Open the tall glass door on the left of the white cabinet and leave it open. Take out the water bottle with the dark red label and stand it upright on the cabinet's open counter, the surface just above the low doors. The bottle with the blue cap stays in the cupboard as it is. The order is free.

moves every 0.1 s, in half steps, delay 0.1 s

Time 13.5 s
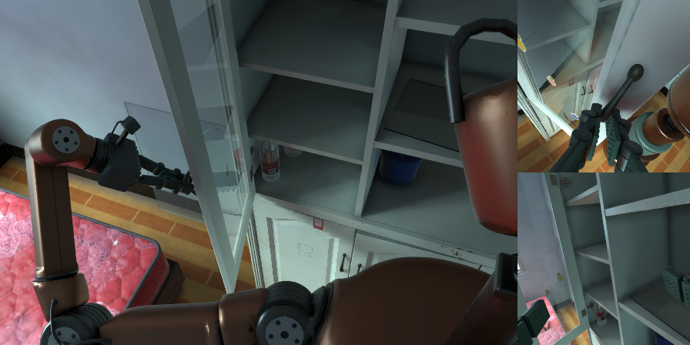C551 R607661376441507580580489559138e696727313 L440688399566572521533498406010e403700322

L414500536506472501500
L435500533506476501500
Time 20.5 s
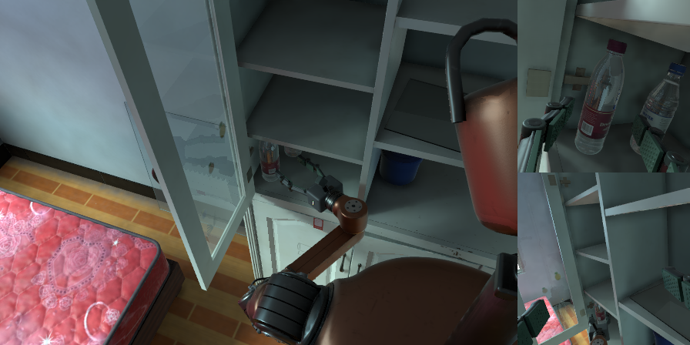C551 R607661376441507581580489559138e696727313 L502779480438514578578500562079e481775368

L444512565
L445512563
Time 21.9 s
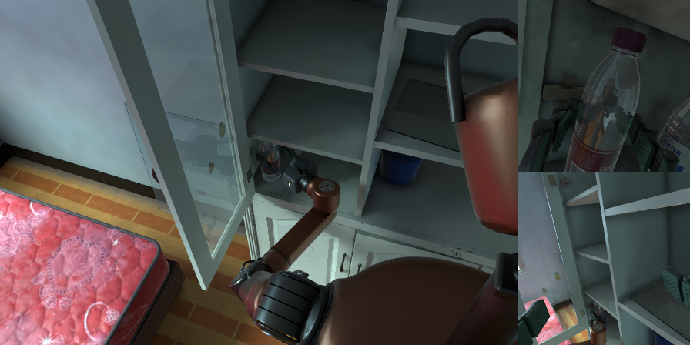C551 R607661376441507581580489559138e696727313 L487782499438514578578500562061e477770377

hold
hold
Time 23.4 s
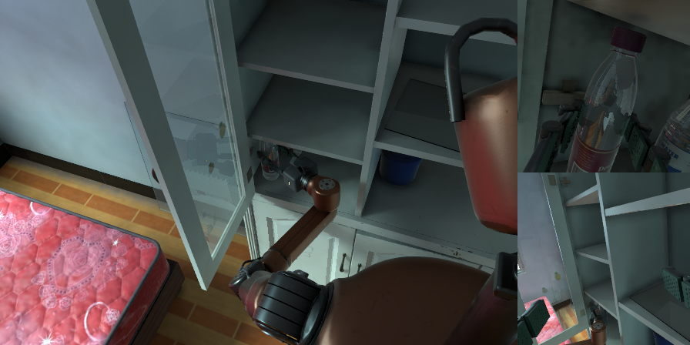C551 R607661376441507581580489559138e696727313 L487780499438514577578500562055e476769377

hold
hold
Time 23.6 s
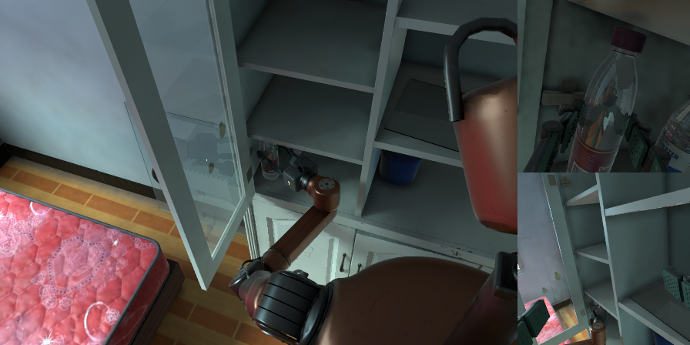C551 R607661376441507581580489559138e696727313 L487780499438514577578500562055e477769377

L500496498
L500494498
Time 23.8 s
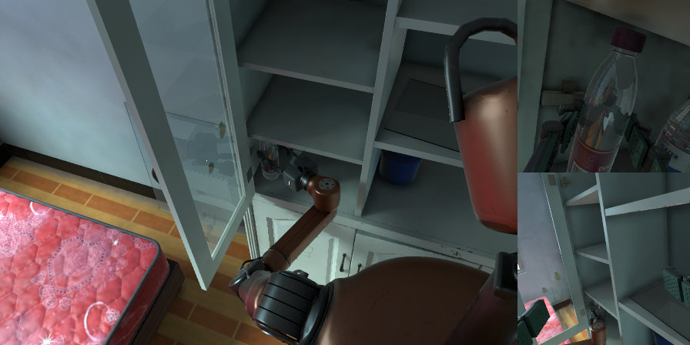C551 R607661376441507581580489559138e696727313 L487780499438514578578500562055e477769377

hold
L500496498
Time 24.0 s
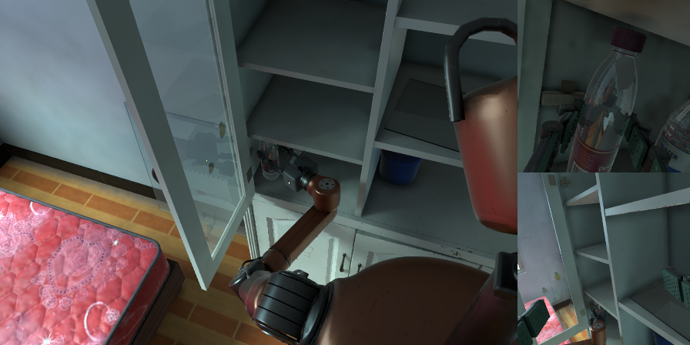C551 R607661376441507581580489559138e696727313 L487780499438514578578500562055e476769377

hold
hold
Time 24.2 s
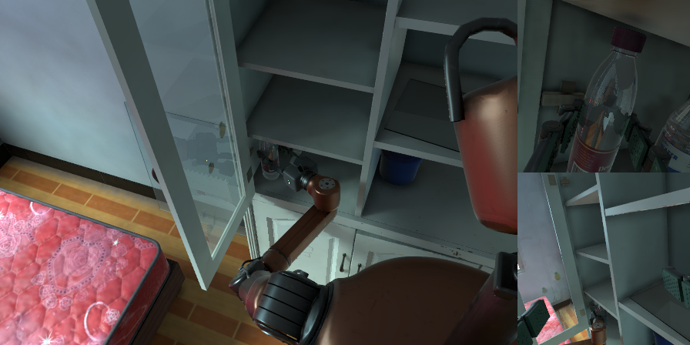C551 R607661376441507581580489559138e696727313 L487780499438514578578500562055e476769377

L514498483500504500500
L529498463500508500500
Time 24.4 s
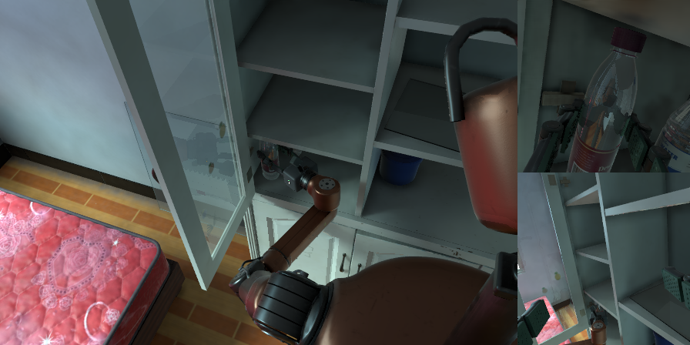C551 R607661376441507581580489559138e696727313 L487780498439514578578500562055e476769376

L548498441500514500500
L560496423502516500500
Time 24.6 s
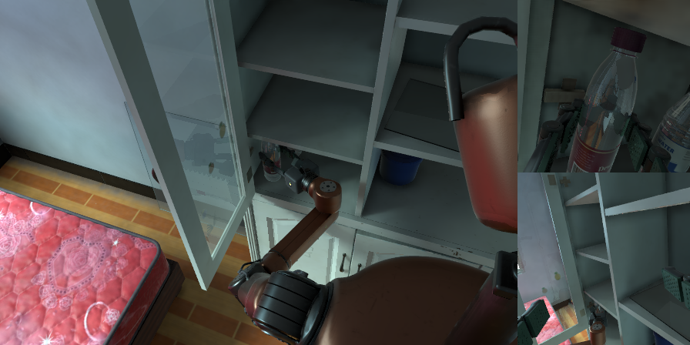C551 R607661376441507580580489559138e696727313 L490780495441514580580500559055e475771373

L572496408502520500500
L583496398502522500500
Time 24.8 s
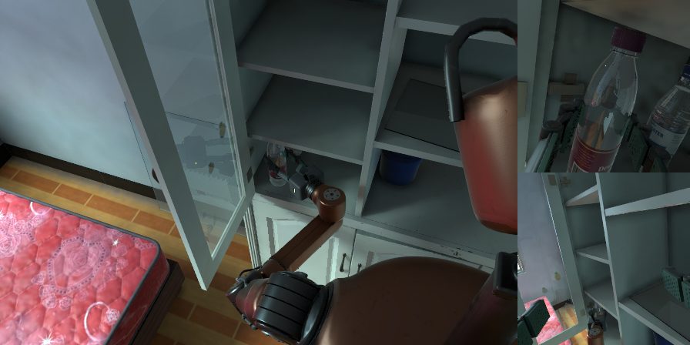C551 R607661376441507580580489559138e696727313 L496780488445514582583500555055e474773368

L590496391502524500500
L593498390502524502500
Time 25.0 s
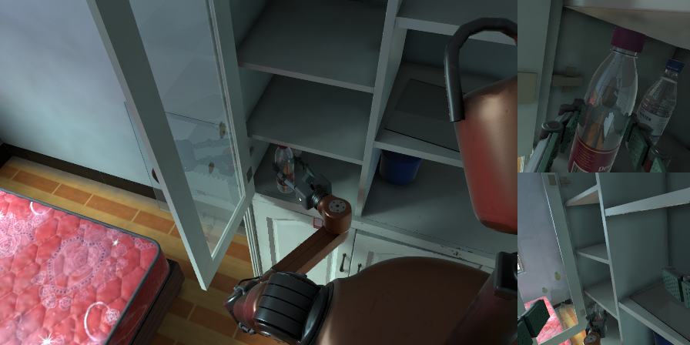C551 R607661376441507580580489559138e696727313 L503780480451514586587500550055e472775363

L595498388502524500500
L597498389502526500500
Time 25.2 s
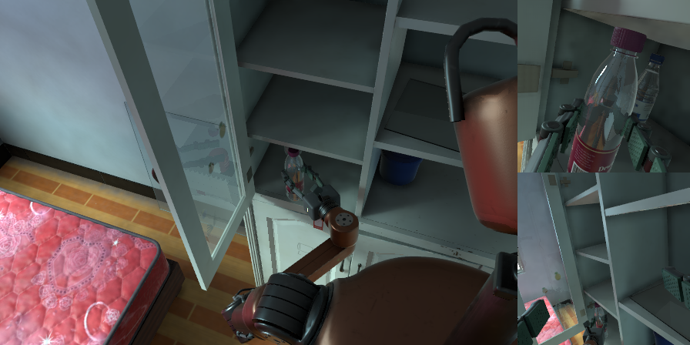C551 R607661376441507580580489559138e696727313 L510780471457514589590500544055e471777357

L601496390500526500500
L602494392500526500500e497512450
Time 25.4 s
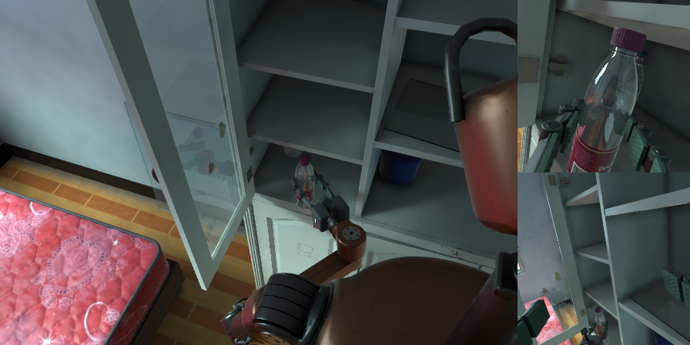C551 R607661376441507580580489559138e696727313 L518780462463514592593500537055e471778352

L606492395500526500500
L611490400502528500500
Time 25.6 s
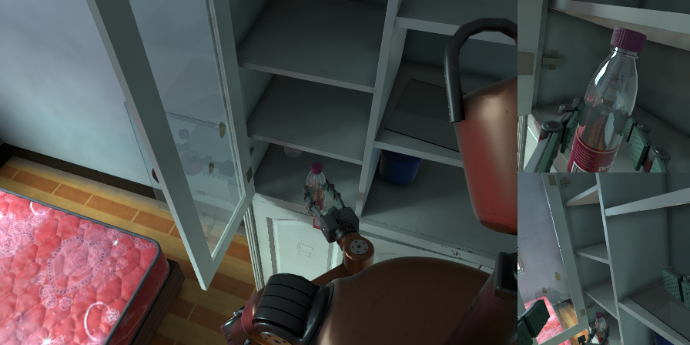C551 R607661376441507580580489559138e696727313 L526779454470514594595500531055e471779348

L617488408502530500500
L623486417502530500500
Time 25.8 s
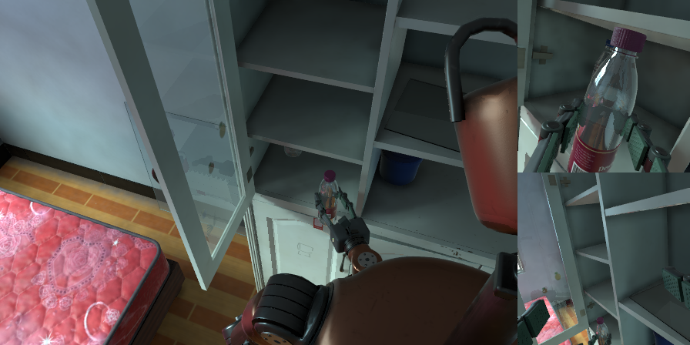C551 R607661376441507580580489559138e696727313 L535779446477514596597500523055e472780345

L632486433502532500500
L638490451500532500500
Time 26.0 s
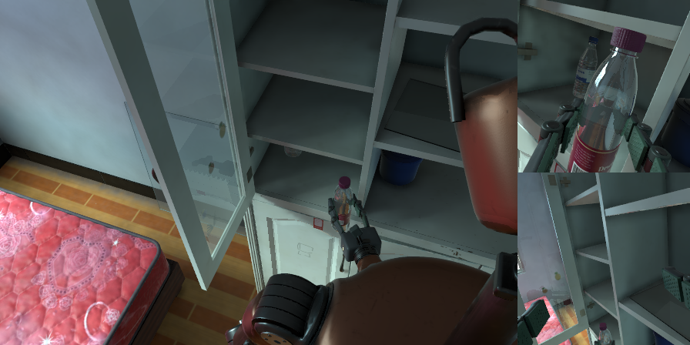C551 R607661376441507581580489559138e696727313 L545778440485514598599500515055e474781344

L644492479500532500500
L647496504500532500500
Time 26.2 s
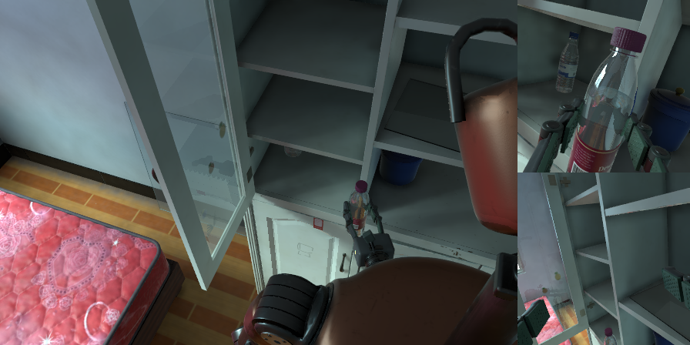C551 R607661376441507581580489559138e696727313 L556777437494514599600500507055e479782345

L646496527500532500500e564498562
L642498542500530500500e564492570
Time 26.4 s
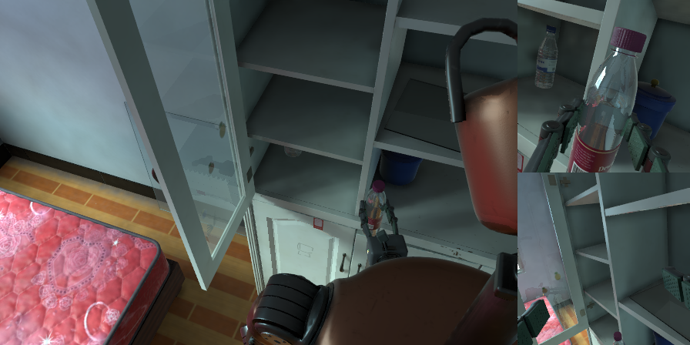C551 R607661376441507581580489559138e696727313 L567777438502514599600500498055e484782348

L637496556500528500500
L635498563500528500500
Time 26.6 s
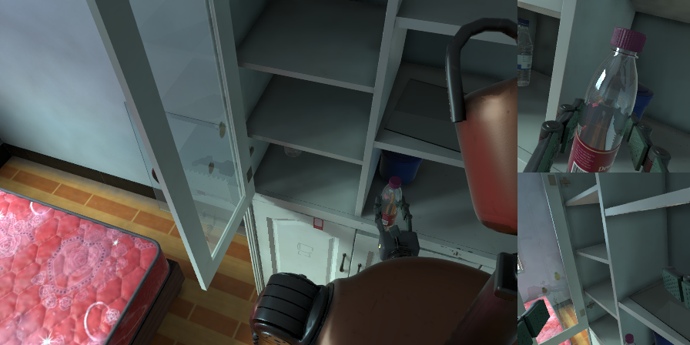C551 R607661376441507581580489559138e696727313 L578777442509514599600500491055e489781354

L629498566500526500500
L621498564500524500500
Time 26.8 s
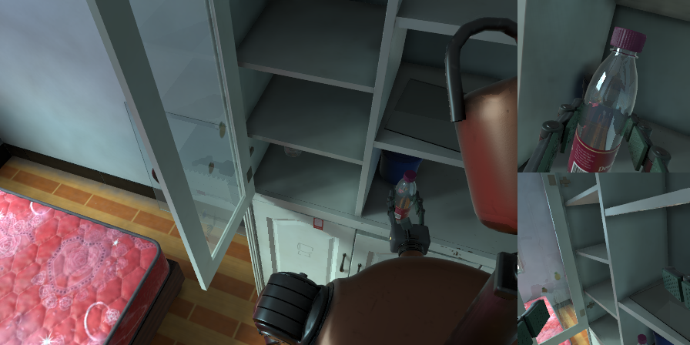C551 R607661376441507581580489559138e696727313 L589777448516514598599500484055e495780360

L604498558500522500500
L587500550500518500500
